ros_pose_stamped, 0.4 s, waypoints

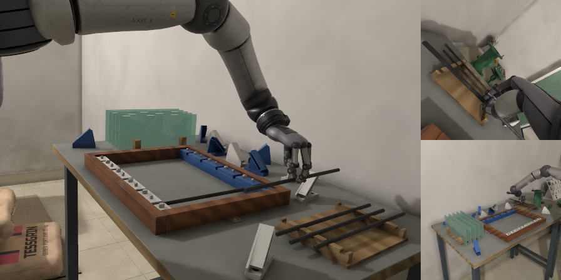R 534 -395 890, -8 -24 -97, -36 -90 26, 4, tips 13 29 105, 20 45 106, 5 47 105, -9 35 49. Base. Camera -164 -631 1113, 81 54 -22, 56 -82 7
pose: {position: {x: 0.5340, y: -0.3948, z: 0.8904}, orientation: {x: 0.974, y: -0.186, z: -0.018, w: 0.127}}
gripper: {position: 0.0039}
thumb: {thumb_x: 0.0128, thumb_y: 0.0294, thumb_z: 0.1046}
index: {index_x: 0.0202, index_y: 0.0452, index_z: 0.1059}
middle: {middle_x: 0.0051, middle_y: 0.0466, middle_z: 0.1053}
ring: {ring_x: -0.0086, ring_y: 0.0348, ring_z: 0.0489}
base: {forward: 0.0000, left: 0.0000, turn_left: 0.000}

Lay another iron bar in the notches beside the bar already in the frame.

pose: {position: {x: 0.5047, y: -0.2379, z: 0.8816}, orientation: {x: 0.973, y: -0.193, z: -0.022, w: 0.127}}
gripper: {position: 0.0000}
thumb: {thumb_x: 0.0130, thumb_y: 0.0366, thumb_z: 0.1021}
index: {index_x: 0.0191, index_y: 0.0408, index_z: 0.1039}
middle: {middle_x: 0.0050, middle_y: 0.0435, middle_z: 0.1034}
ring: {ring_x: -0.0086, ring_y: 0.0348, ring_z: 0.0488}
base: {forward: -0.0001, left: 0.0001, turn_left: 0.000}
